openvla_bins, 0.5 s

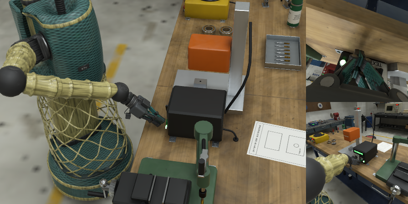R 28 88 2022, 76 57 31, 21 -67 71, 0. Camera 1476, -5 -73 -68

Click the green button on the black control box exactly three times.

138 130 125 128 128 128 1
